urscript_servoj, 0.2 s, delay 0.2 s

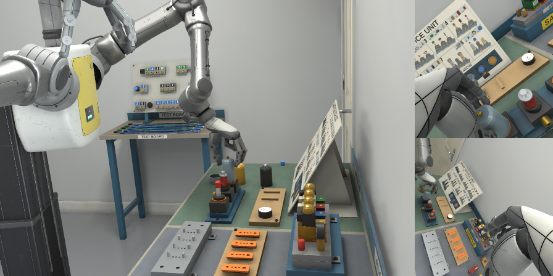R joints 156 134 -97 120 -65 107 -172, 264 -422 522, 0 0 -100, 94 34 0, 104, tips 9 -10 133, 25 112 135, 7 113 135, -11 113 131. L joints 116 32 -128 120 -142 43 -54, 522 60 123, 0 0 -100, -95 31 0, 41, tips 14 -23 134, 26 -80 135, 7 -79 136, -11 -47 60. Torso joints 810. Base. Camera 464 -1282 535, 0 97 -24, 100 -2 -8
servoj([2.7204, 2.3324, -1.6954, 2.0997, -1.1325, 1.8644, -3.0062]) # right
rq_move(0) # right
set_thumb([0.009, -0.010, 0.133]) # right
set_index([0.025, 0.112, 0.135]) # right
set_middle([0.007, 0.113, 0.135]) # right
set_ring([-0.011, 0.113, 0.131]) # right
servoj([2.0231, 0.5503, -2.2360, 2.0992, -2.4813, 0.7506, -0.9470]) # left
rq_move(155) # left
set_thumb([0.014, -0.023, 0.134]) # left
set_index([0.026, -0.080, 0.135]) # left
set_middle([0.007, -0.079, 0.136]) # left
set_ring([-0.011, -0.047, 0.060]) # left
set_torso([0.810])
set_base([0.000, 0.000, 0.0000])

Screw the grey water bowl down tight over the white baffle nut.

servoj([2.7202, 2.3335, -1.6960, 2.0983, -1.1333, 1.8648, -3.0085]) # right
servoj([2.0167, 0.5115, -2.2047, 2.0690, -2.3302, 0.8661, -0.8668]) # left
rq_move(151) # left
set_thumb([0.014, -0.021, 0.134]) # left
set_middle([0.007, -0.081, 0.136]) # left
set_ring([-0.011, -0.044, 0.069]) # left
set_base([0.000, 0.000, 0.0001])
